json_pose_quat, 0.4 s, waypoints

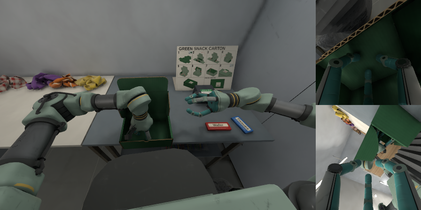R 393 -189 986, 11 99 -10, -99 12 0, 40, tips 0 -28 147, 24 14 147, -25 14 146. L 376 19 818, 0 -1 -100, 11 99 -1, 44, tips 0 29 146, 26 -15 147, -26 -16 147. Base. Head -8 46. Camera 103 -13 1304, 69 -9 -72, -14 -99 0
{"right": {"position": [0.393, -0.189, 0.986], "rotation": [0.499, -0.493, 0.556, 0.446], "gripper": 0.040, "thumb": [0.000, -0.028, 0.147], "index": [0.024, 0.014, 0.147], "middle": [-0.025, 0.014, 0.146]}, "left": {"position": [0.376, 0.019, 0.818], "rotation": [0.001, 0.058, 0.998, -0.005], "gripper": 0.044, "thumb": [0.000, 0.029, 0.146], "index": [0.026, -0.015, 0.147], "middle": [-0.026, -0.016, 0.147]}, "base": [0.000, 0.000, 0.000], "head": [-0.138, 0.804]}

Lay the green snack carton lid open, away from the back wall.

{"right": {"position": [0.380, -0.246, 0.958], "rotation": [0.331, -0.594, 0.669, 0.300], "gripper": 0.078, "thumb": [0.000, -0.047, 0.147], "index": [0.041, 0.023, 0.147], "middle": [-0.041, 0.024, 0.146]}, "left": {"position": [0.396, 0.011, 0.828], "rotation": [0.070, 0.041, 0.997, 0.001], "gripper": 0.050, "thumb": [0.000, 0.030, 0.146], "index": [0.033, -0.016, 0.149], "middle": [-0.026, -0.018, 0.147]}}
